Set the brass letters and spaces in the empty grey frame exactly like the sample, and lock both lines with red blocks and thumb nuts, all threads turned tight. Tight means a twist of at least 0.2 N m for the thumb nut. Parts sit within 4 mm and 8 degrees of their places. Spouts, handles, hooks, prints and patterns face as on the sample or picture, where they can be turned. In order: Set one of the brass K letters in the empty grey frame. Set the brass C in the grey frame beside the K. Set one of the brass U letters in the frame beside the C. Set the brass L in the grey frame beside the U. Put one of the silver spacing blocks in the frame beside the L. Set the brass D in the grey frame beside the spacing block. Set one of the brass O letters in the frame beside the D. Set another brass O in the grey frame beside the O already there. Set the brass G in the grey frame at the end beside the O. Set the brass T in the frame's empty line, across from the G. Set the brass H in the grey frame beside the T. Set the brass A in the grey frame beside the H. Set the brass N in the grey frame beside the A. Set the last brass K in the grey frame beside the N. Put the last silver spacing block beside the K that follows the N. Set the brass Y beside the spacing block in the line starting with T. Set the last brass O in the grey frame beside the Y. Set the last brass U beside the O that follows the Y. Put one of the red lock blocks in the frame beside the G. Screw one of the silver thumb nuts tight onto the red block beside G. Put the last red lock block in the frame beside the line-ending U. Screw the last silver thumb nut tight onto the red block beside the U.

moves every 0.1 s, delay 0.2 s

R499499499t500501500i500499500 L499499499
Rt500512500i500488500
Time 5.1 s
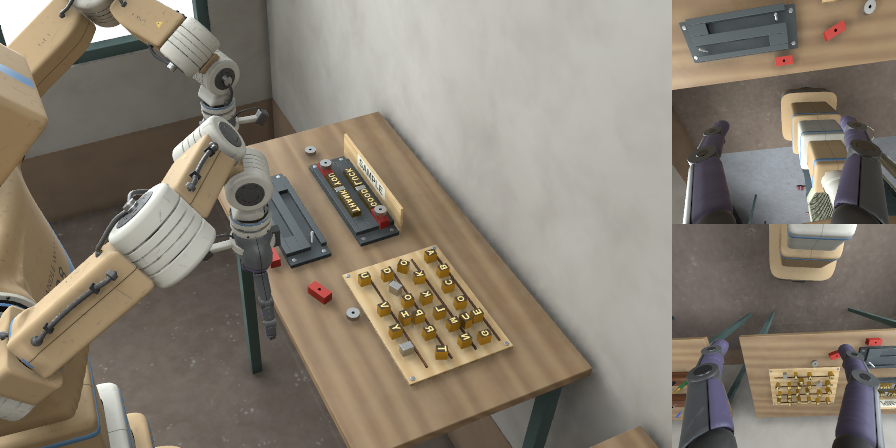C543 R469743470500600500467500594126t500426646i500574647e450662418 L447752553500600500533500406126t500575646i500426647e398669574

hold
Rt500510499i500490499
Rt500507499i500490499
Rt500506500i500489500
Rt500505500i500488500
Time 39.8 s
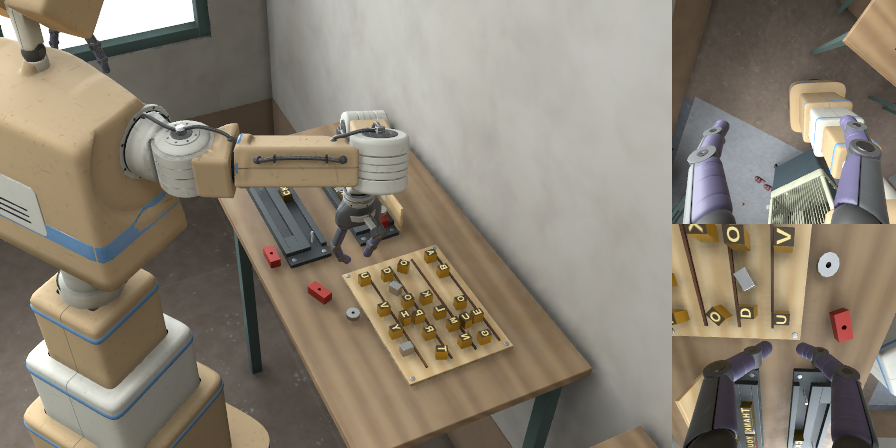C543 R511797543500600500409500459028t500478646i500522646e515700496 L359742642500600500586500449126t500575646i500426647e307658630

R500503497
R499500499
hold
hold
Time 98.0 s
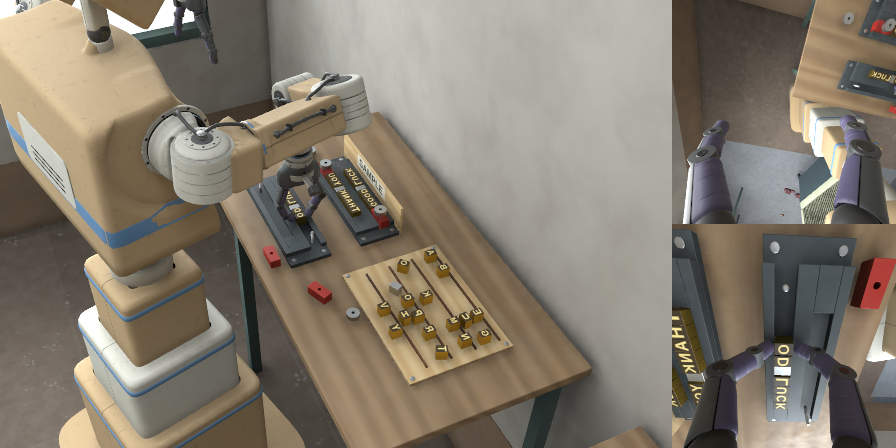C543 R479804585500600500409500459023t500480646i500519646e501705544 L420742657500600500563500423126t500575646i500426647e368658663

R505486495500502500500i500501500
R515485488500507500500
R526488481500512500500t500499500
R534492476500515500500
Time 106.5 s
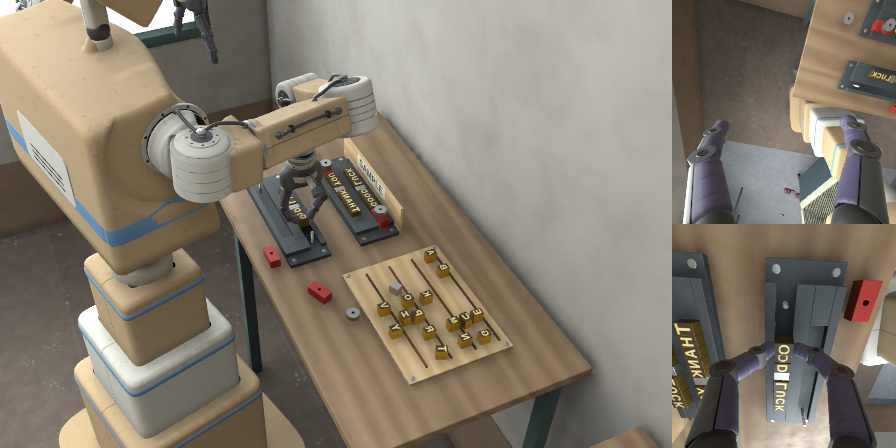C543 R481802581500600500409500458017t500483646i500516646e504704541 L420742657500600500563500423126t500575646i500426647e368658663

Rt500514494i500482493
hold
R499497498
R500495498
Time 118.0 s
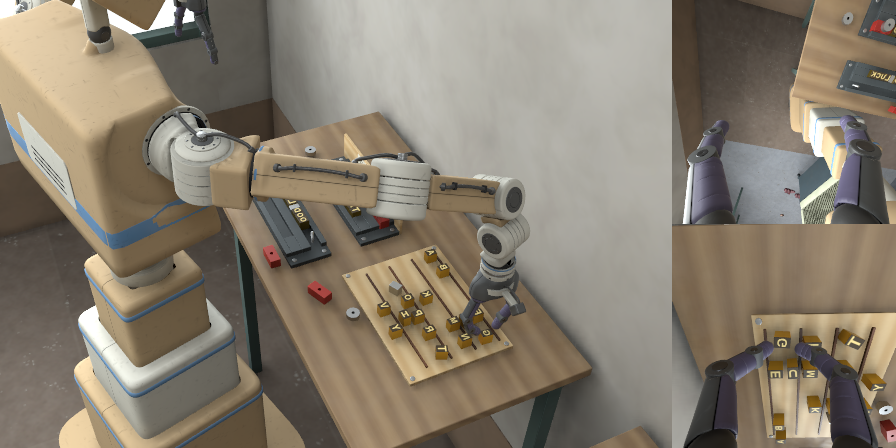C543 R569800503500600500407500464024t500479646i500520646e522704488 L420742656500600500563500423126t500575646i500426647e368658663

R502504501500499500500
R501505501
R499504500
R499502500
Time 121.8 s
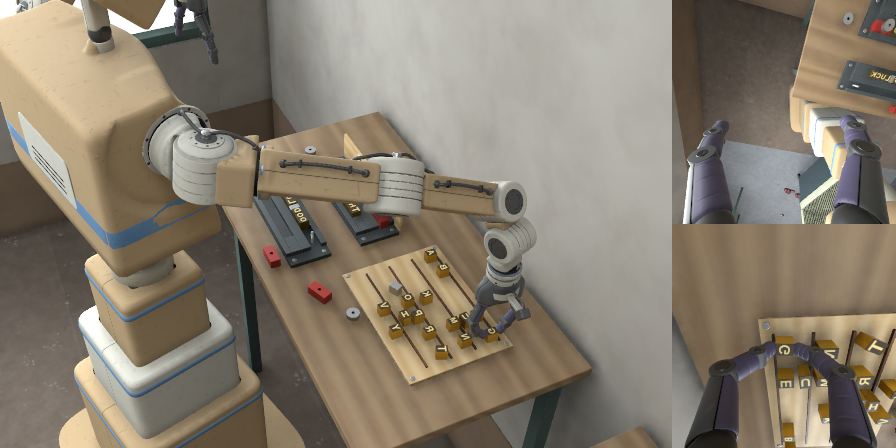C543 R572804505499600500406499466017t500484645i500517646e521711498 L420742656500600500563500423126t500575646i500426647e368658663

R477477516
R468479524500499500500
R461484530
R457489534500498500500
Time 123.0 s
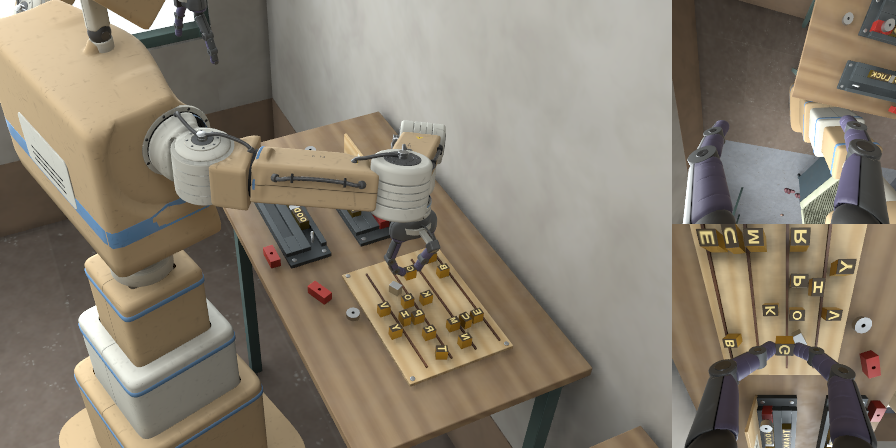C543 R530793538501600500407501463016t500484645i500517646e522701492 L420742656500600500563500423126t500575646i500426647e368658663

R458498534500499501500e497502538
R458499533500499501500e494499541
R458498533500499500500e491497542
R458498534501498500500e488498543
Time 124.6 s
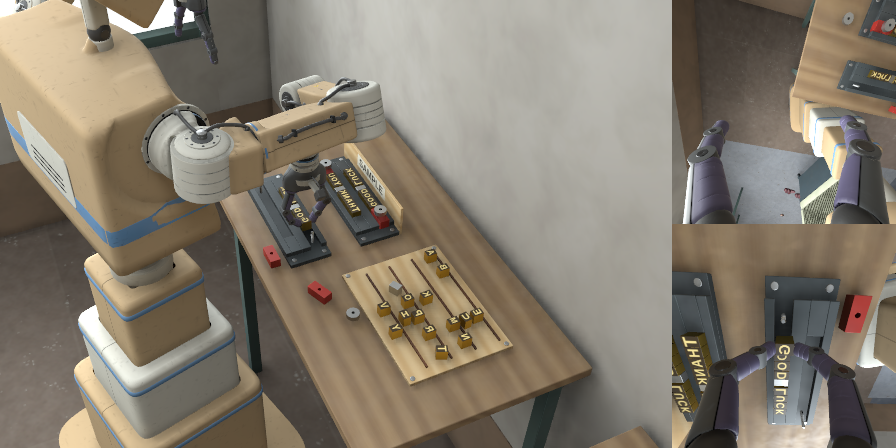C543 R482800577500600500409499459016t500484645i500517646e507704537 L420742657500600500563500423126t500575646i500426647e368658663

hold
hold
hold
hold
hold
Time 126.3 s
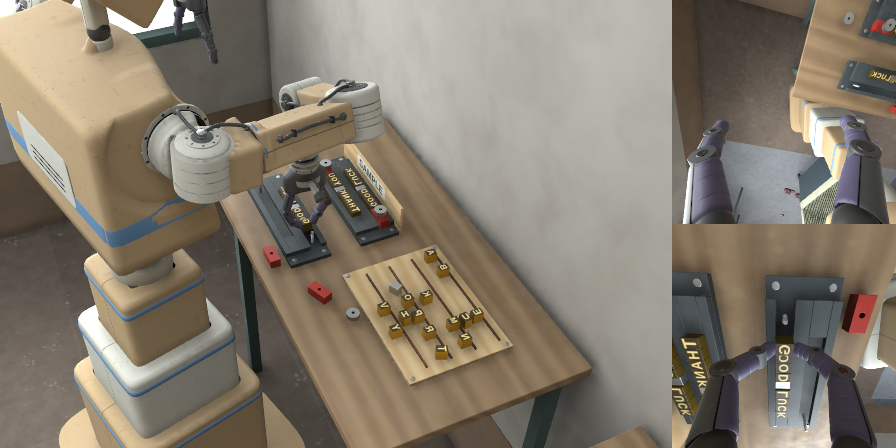C543 R483802577500600500408500460016t500484645i500517646e506705538 L420742657500600500563500423126t500575646i500426647e368658663

hold
hold
R499501500
R499503501
R499503500
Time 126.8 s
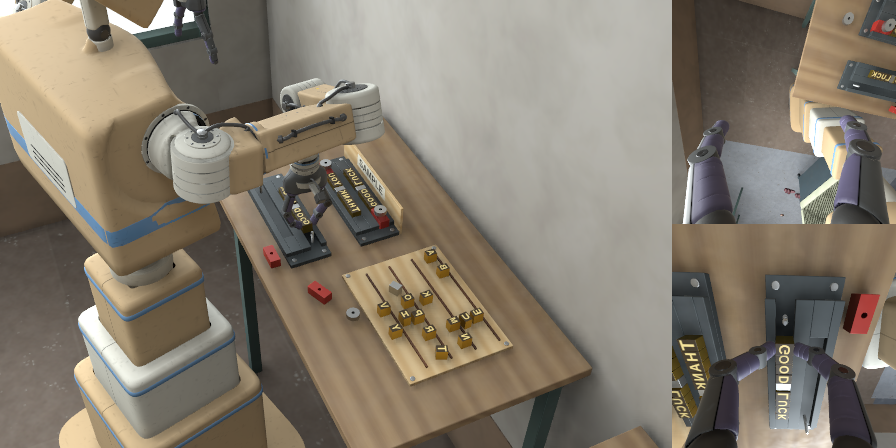C543 R483802578500600500408500460016t500484645i500517646e506705538 L420742657500600500563500423126t500575646i500426647e368658663

R499502499
hold
hold
Rt500507498i500490497
Rt500501500i500499500
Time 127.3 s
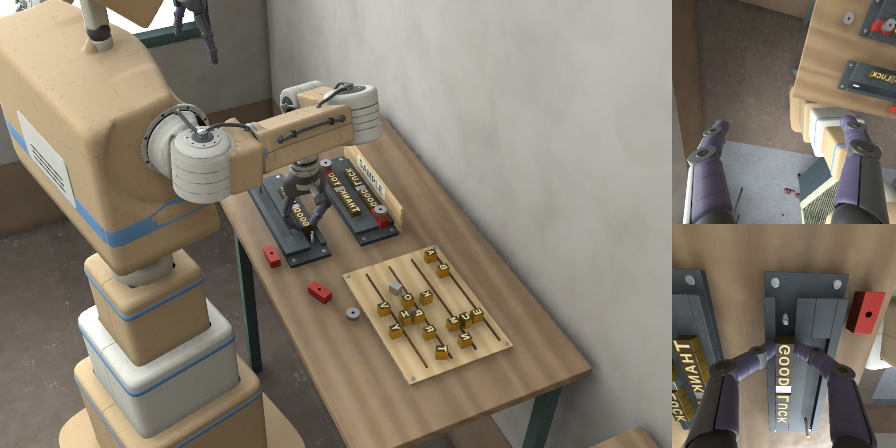C543 R483804578500600500408500460017t500484645i500517646e506706538 L420742657500600500563500423126t500575646i500426647e368658663

Rt500498500i500502500
Rt500497500i500503500
Rt500497500
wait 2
Rt500498500
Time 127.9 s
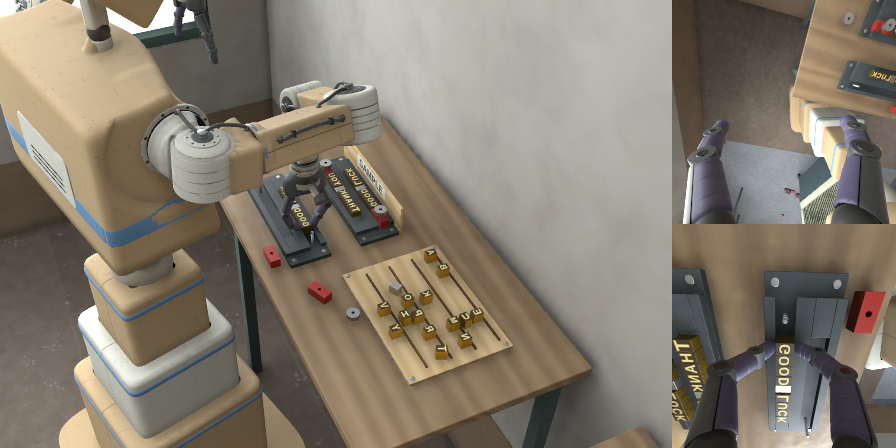C543 R482804578500600500408500460022t500481645i500520646e505706538 L420742657500600500563500423126t500575646i500426647e368658663

R500499498i500502500
R500498498
R500494498
R501487497t500499500
R507484489500501500500t500498501
R517486476500503500500i500500501
R525491466500505500500
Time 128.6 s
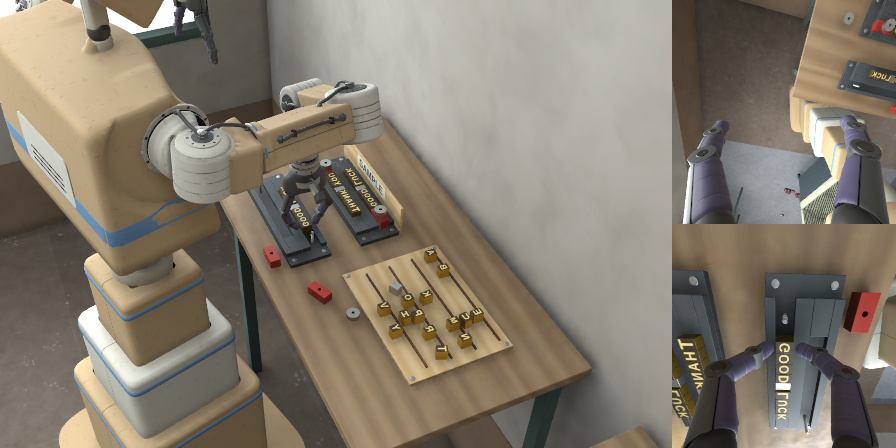C543 R483800577500600500408500460026t500479645i500521646e508704536 L420742657500600500563500423126t500575646i500426647e368658663

R529495459500505500500
R532497456500506500500
R532498456500506500500
R531498457500506500500e513494454
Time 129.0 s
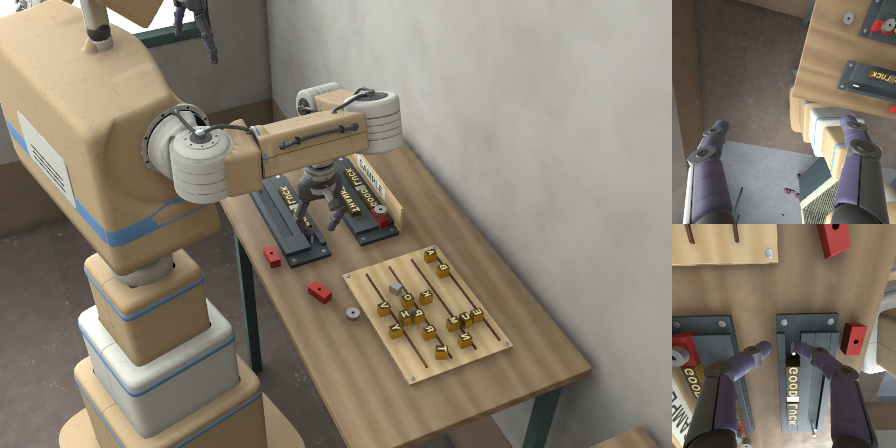C543 R494797563500600500406500466027t500478646i500522647e517701519 L420742657500600500563500423126t500575646i500426647e368658663

R531499457500505500500e509492456
R531499458500505500500e506496456
R531499458499506500500e502498456
R531499457499506500500e499499456
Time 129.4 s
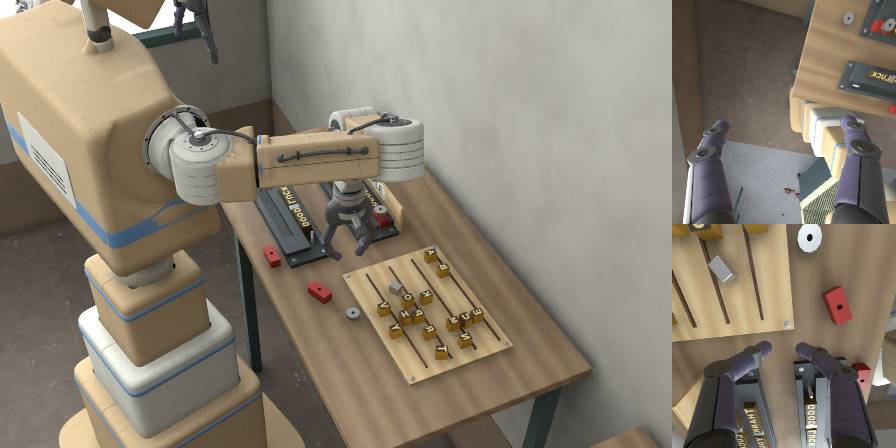C543 R509797545500600501403500475027t500478646i500522647e522699498 L420742657500600500563500423126t500575646i500426647e368659663

R531498457500505500500e497497460
R531500456500506500500
R531499457500506499500
R531499458500506499500
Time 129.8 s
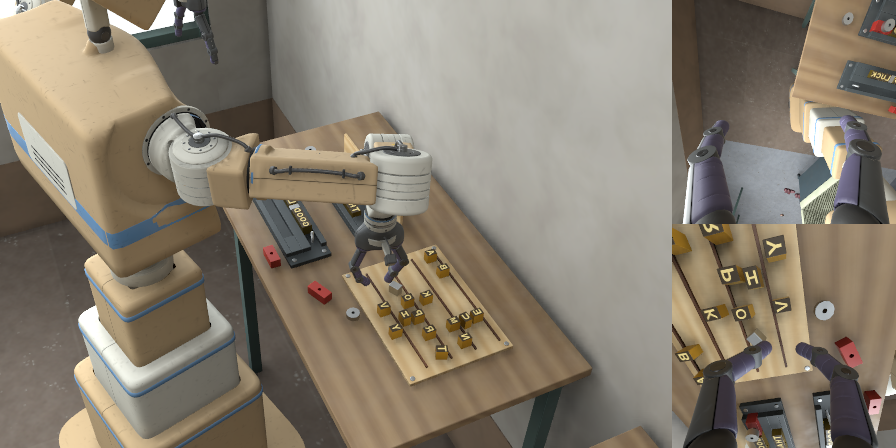C543 R523797526499600500401499483027t500478646i500522647e521698479 L420742656500600500563500423126t500575646i500426647e368658663

R531499458499506500500
R530499458499505500500
R528500462500505499500
R523501468500505499500
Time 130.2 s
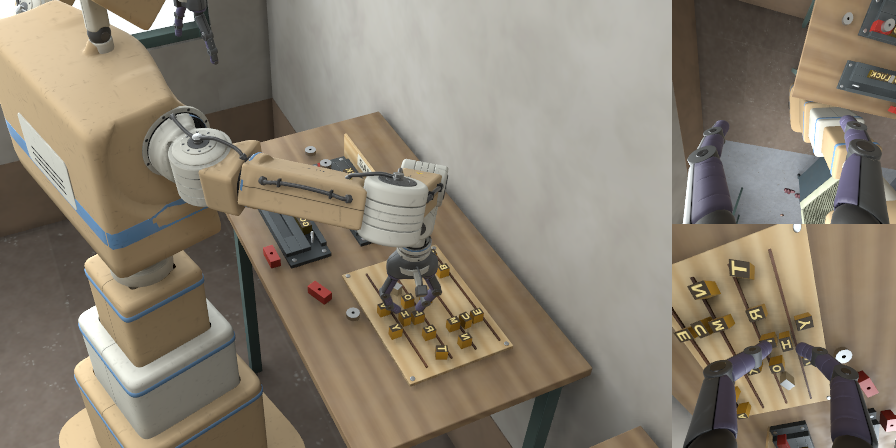C543 R537798508499600500400499492027t500478646i500522647e517698466 L420742656500600500563500423126t500575646i500426647e368658663

R518502474
R513503482499502499500
R507502490e503498504
R502501496e501497504
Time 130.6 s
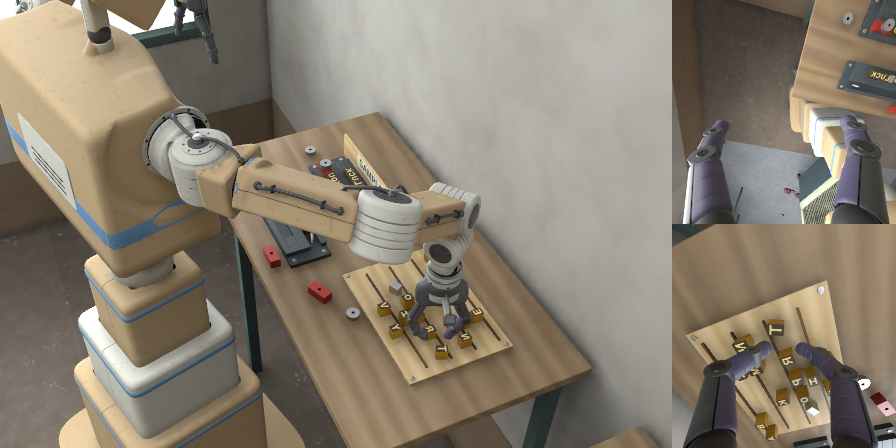C543 R547799495499600500400499497027t500478646i500522647e515699462 L420742656500600500563500423126t500575646i500426647e368658663

R500499499e502500503
R499499500500501500500
hold
hold
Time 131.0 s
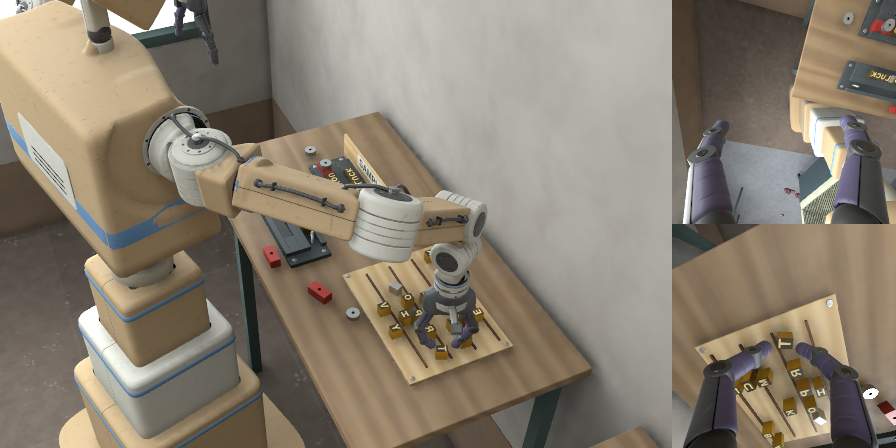C543 R548800494500600500400500498027t500478646i500522647e516699463 L420742656500600500563500423126t500575646i500426647e368658663

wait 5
R498497501
R497497501
hold
hold
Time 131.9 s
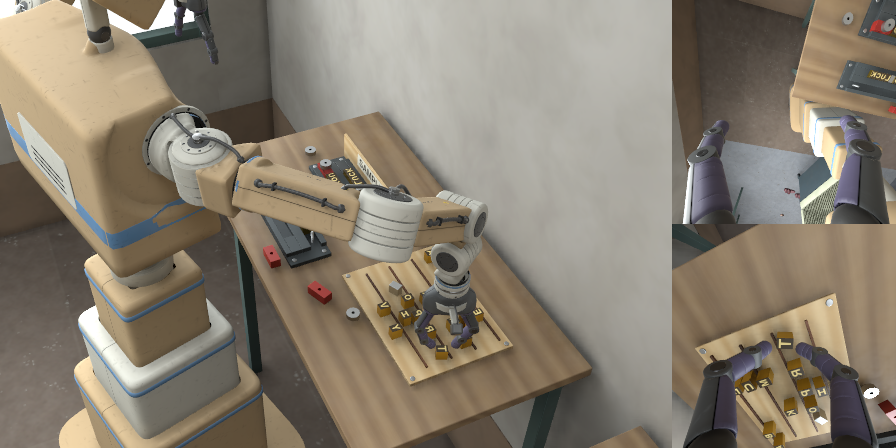C543 R548800494500600500400500499027t500478646i500522647e516699463 L420742656500600500563500423126t500575646i500426647e368658663

hold
R499505500
R499510500
R498509500
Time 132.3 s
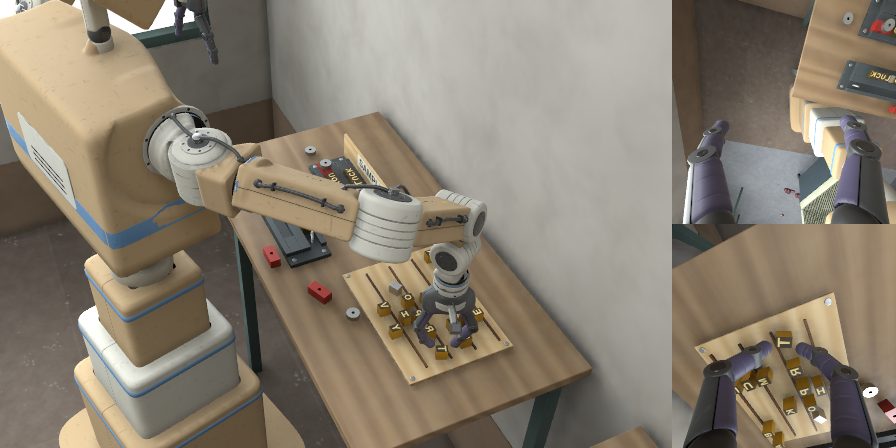C543 R548801494500600500400500499027t500478646i500522647e516699463 L420742656500600500563500423126t500575646i500426647e368658663

R498505500
R499502500
hold
hold
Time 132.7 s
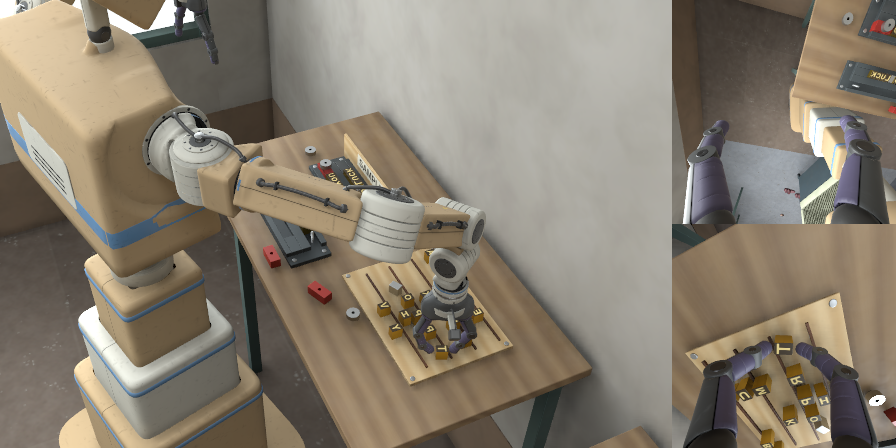C543 R548804494500600500400500499027t500478646i500522647e516701464 L420742656500600500563500423126t500575646i500426647e368658663

hold
Rt500505500i500495500
hold
Rt500501500i500498500
Rt500504499i500493498
R499493500t500509497i500486495
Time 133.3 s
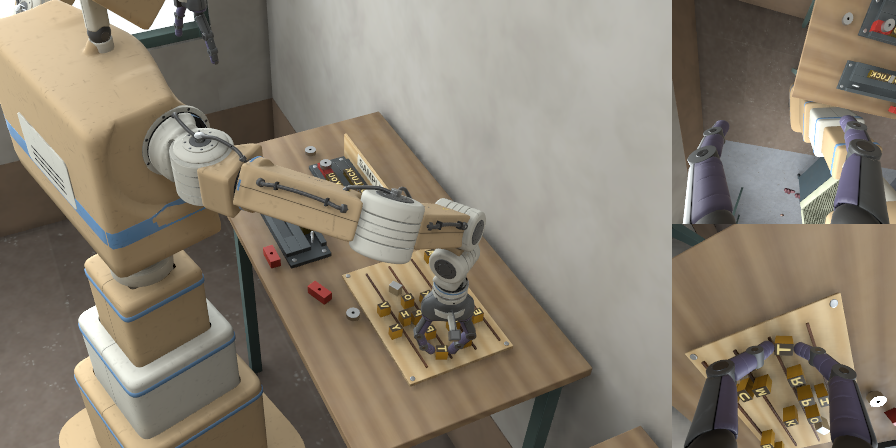C543 R548804494500600500400500499020t500481646i500518647e516701464 L420742656500600500563500423126t500575646i500426647e368658663

R499485500t500514494i500480491
R493480505500499500500t500513495i500482492
R484480515500497500500i500483493
R476485526500496500500
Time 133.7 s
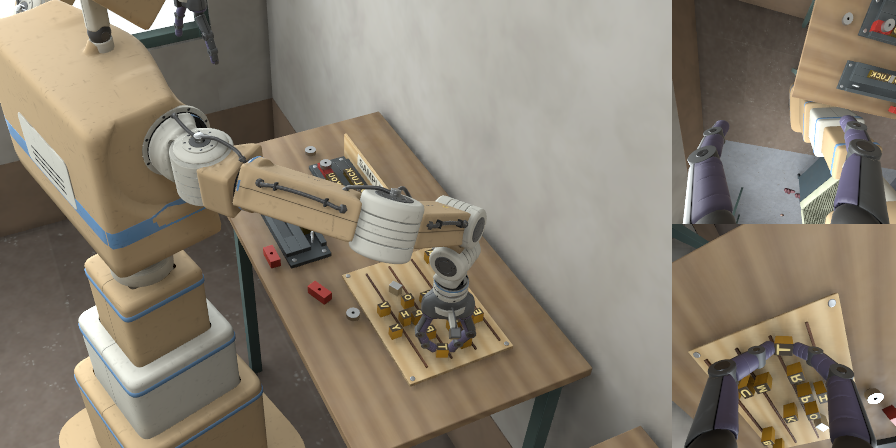C543 R548801494500600500400500499017t500483646i500516646e515699462 L420742656500600500563500423126t500575646i500426647e368658663

R469490533500495500500
R465495537500495500500
R464497538500495500500e510497523
R463498538500494501500
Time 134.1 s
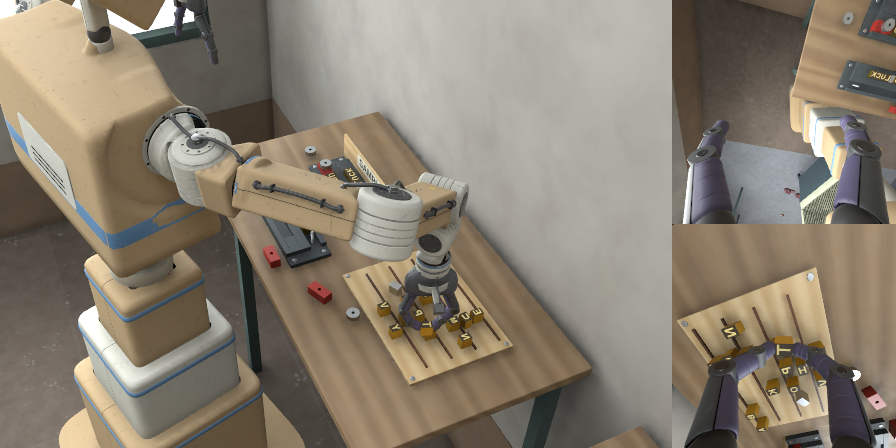C543 R537796505500600500400500493017t500483646i500516646e517698465 L420742656500600500563500423126t500575646i500426647e368658663

R464498537500494501500
R464499537500495501500
R464499538501495500500
R465498537501494500500
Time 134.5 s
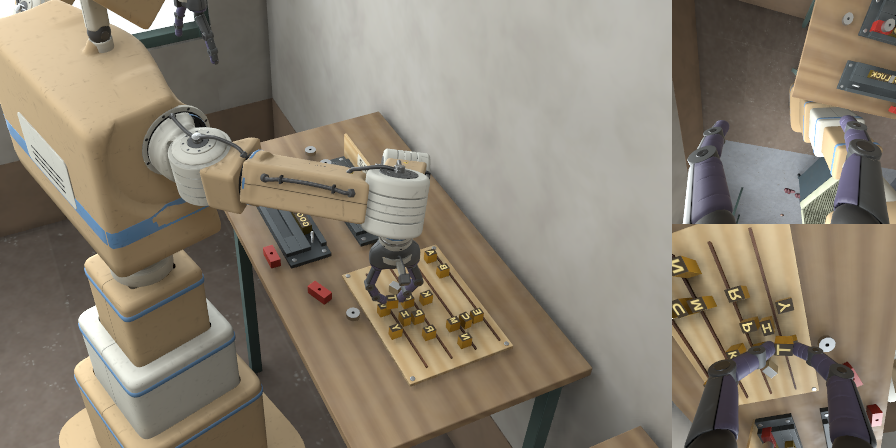C543 R522796521500600500401500484017t500483646i500516646e521697478 L420742656500600500563500423126t500575646i500426647e368658663

R465498537500494500500e504499547
R464498537500495501500
R464498537500495501500
R465499537500494500500
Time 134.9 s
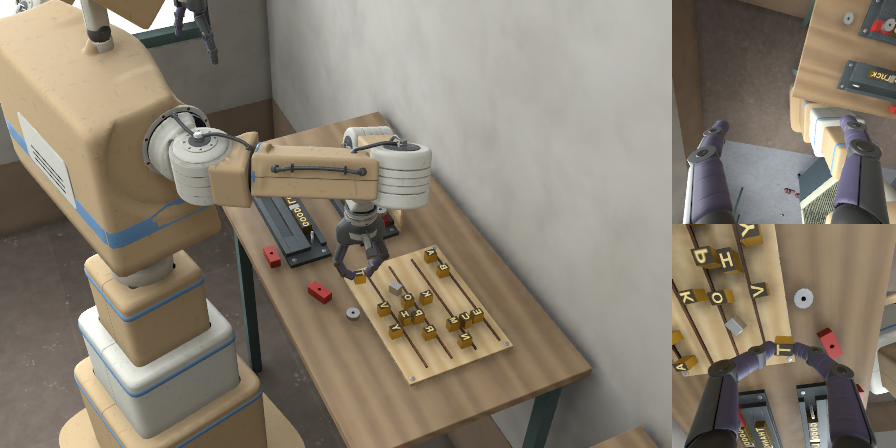C543 R507796538501600500403500476017t500483646i500516646e522698498 L420742656500600500563500423126t500575646i500426647e368658663

R465499538501494500500
R465499537501495500500
R464499537501495500500
R466500535500494500500
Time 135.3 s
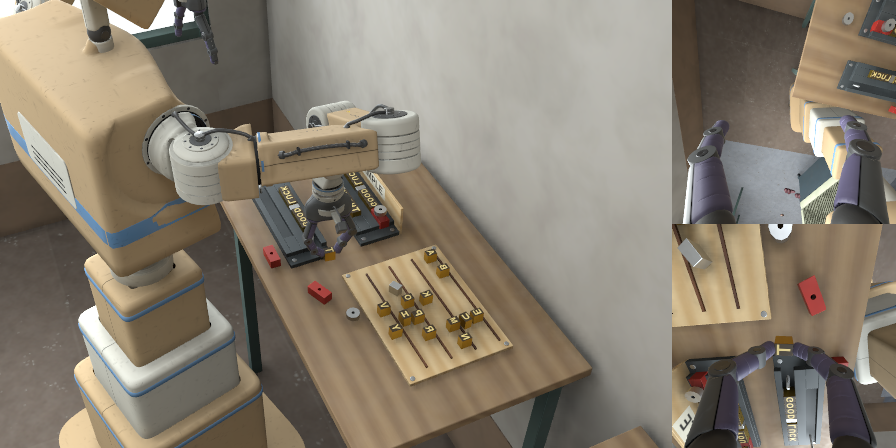C543 R491796554500600500405500468017t500483646i500516646e517700519 L420742657500600500563500423126t500575646i500426647e368658663

R468502534500494501500e477502542
R473504528500496501500e479503533
R479505522501497500500
R485505514501498500500
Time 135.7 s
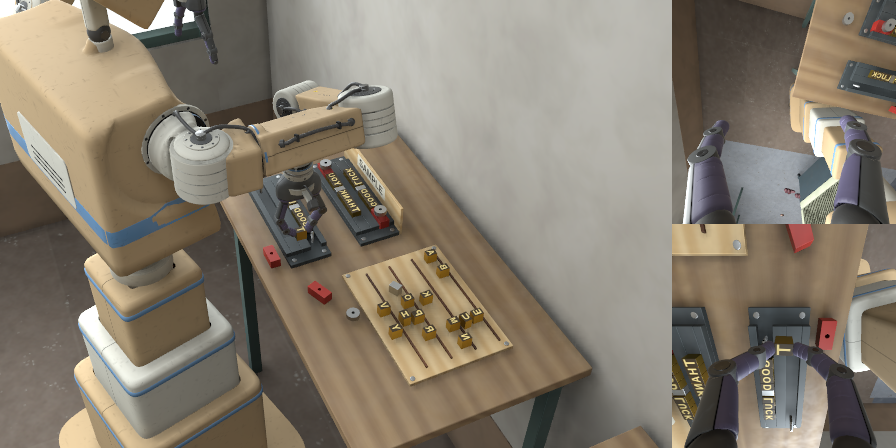C543 R477797569500600499408500461017t500483646i500516646e508702536 L420742657500600500563500423126t500575646i500426647e368658663

R492505507
R497504501
hold
R500499499
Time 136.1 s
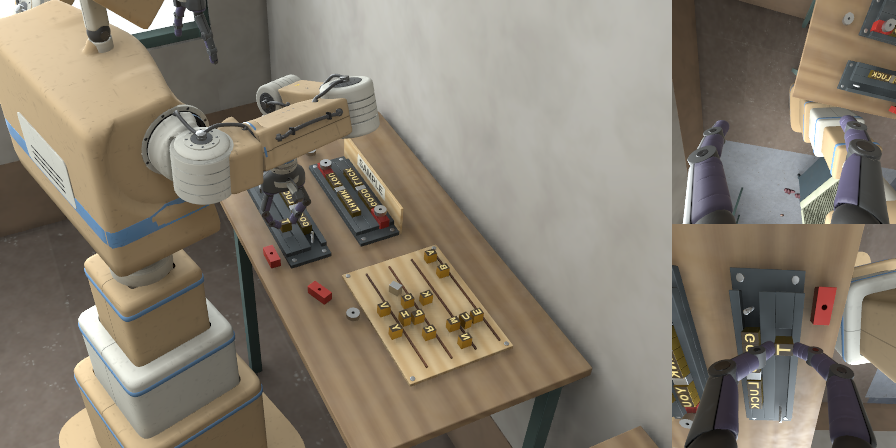C543 R471800575500600500409500459017t500483646i500516646e504705541 L420742657500600500563500423126t500575646i500426647e368658663

hold
hold
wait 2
R501499497
hold
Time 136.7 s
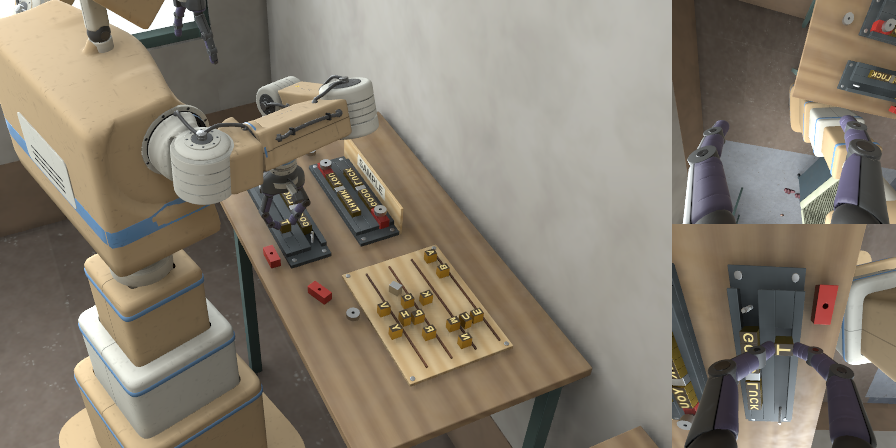C543 R471800575500600500409500459017t500483646i500516646e504705541 L420742657500600500563500423126t500575646i500426647e368658663

R501499498
hold
hold
R500500497500498500500
R500502496
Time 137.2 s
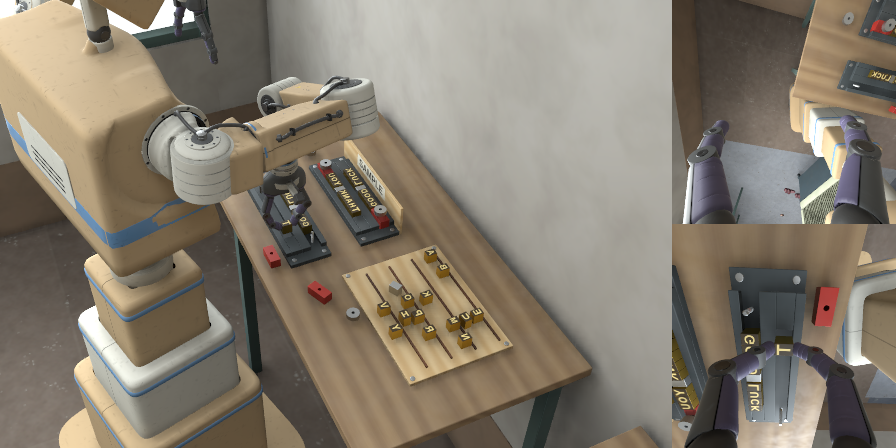C543 R472800574500600500409500459017t500483646i500516646e504705541 L420742657500600500563500423126t500575646i500426647e368658663

R500503496
R500503497
R500502498
Rt500511496i500484494
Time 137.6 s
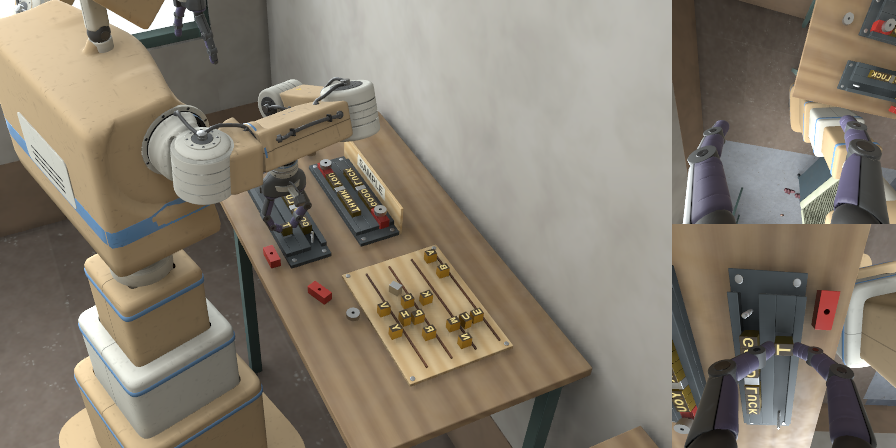C543 R472801573500600500410500457017t500483646i500516646e504706540 L420742657500600500563500423126t500575646i500426647e368658663

hold
hold
R500501497
R501503497
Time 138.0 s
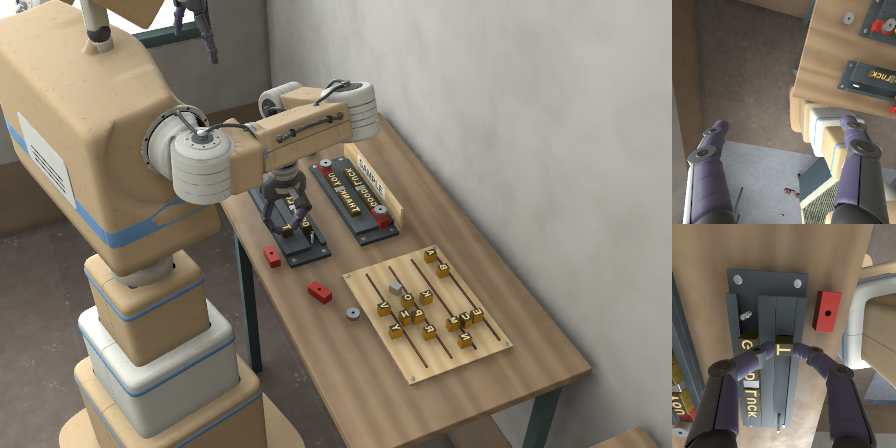C543 R472802573500600500410500457017t500483646i500516646e504706540 L420742657500600500563500423126t500575646i500426647e368658663

R501503497
R500502498i500485494
hold
hold
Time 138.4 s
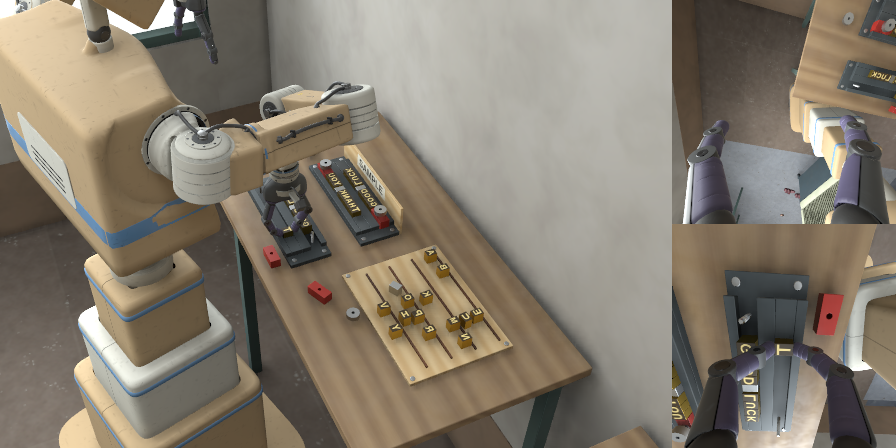C543 R473804573500600500410500457017t500483646i500516646e504707540 L420742657500600500563500423126t500575646i500426647e368658663

Rt500506498i500492497
Rt500501500i500499500
Rt500498500i500502500
Rt500496500i500504500
hold
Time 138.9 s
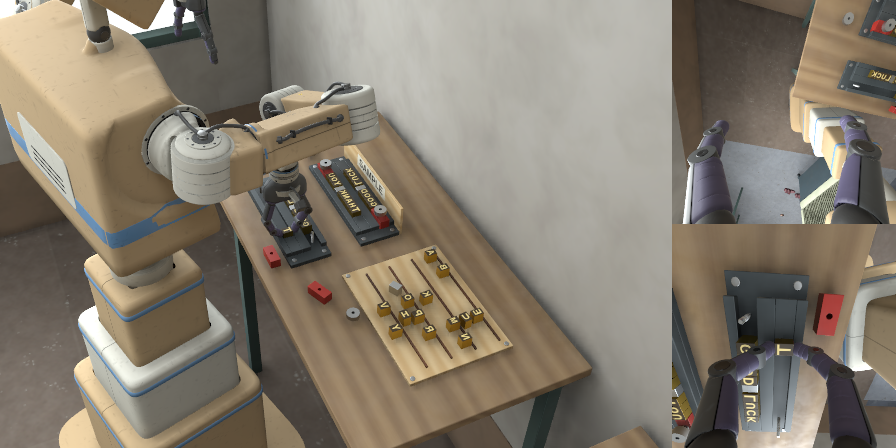C543 R472804573500600500410500457018t500482646i500517646e504707540 L420742657500600500563500423126t500575646i500426647e368658663

hold
Rt500498500
Rt500498500
R500499498t500498500i500502500
R500498498
R500493498
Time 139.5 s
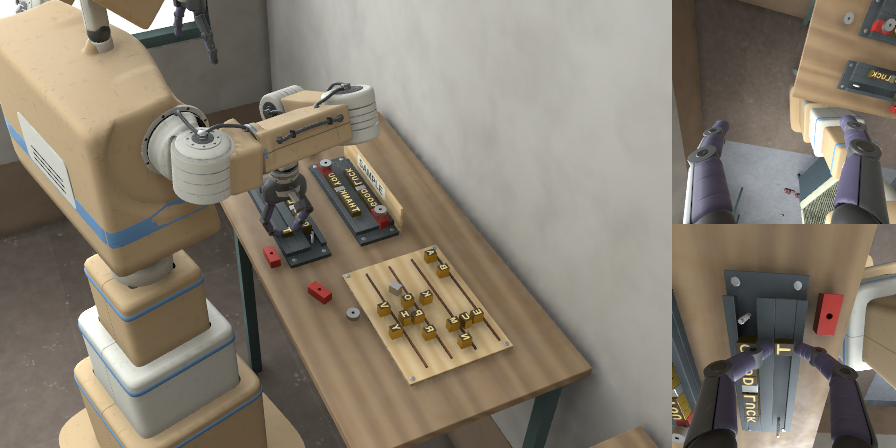C543 R472804573500600500410500457025t500478645i500520646e504707540 L420742657500600500563500423126t500575646i500426647e368658663

R500485499
R506483492500505500500
R517486481500513500500
R528490470500521500500t500500501
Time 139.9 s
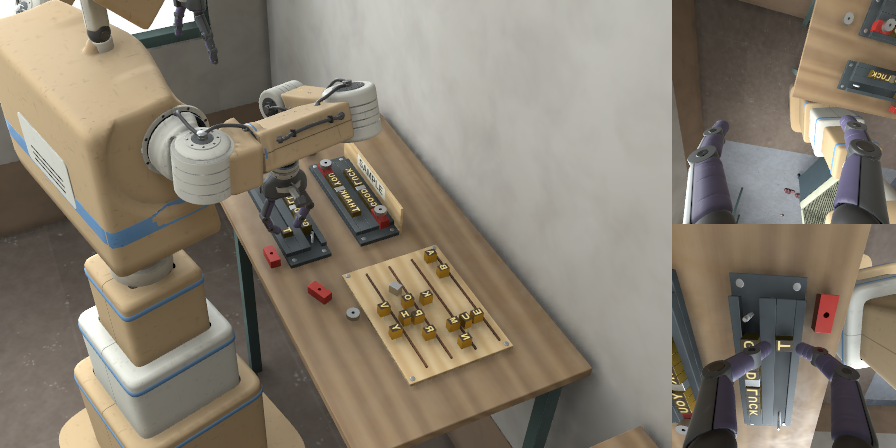C543 R473799572500600500408500460028t500478645i500522646e506704538 L420742657500600500563500423126t500575646i500426647e368658663

R535494463500527500500
R537497461500529500500
R537499461500529500500e518497452
R536499462500529500500e514495452
